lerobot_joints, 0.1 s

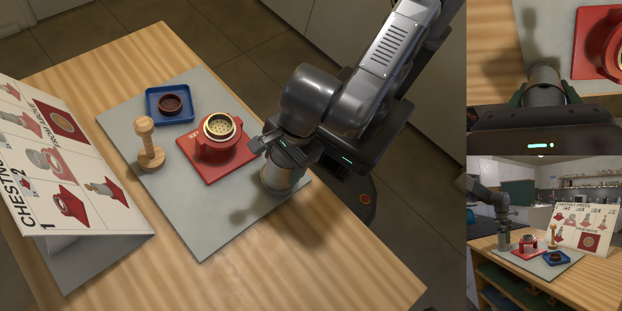R joints -5 17 98 0 64 -162, 448 -33 70, 0 1 -100, -23 -97 0, 67. Torso joints 391. Camera 823 82 700, -44 -28 -85, -63 78 7
{"j1.pos": -4.6, "j2.pos": 17.5, "j3.pos": 98.5, "j4.pos": 0.3, "j5.pos": 64.1, "j6.pos": -162.2, "grip.pos": 61, "t1.pos": 391.4}

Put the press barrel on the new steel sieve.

{"j1.pos": -4.8, "j2.pos": 17.5, "j3.pos": 98.3, "j4.pos": 0.3, "j5.pos": 64.2, "j6.pos": -162.0, "grip.pos": 52, "t1.pos": 391.4}
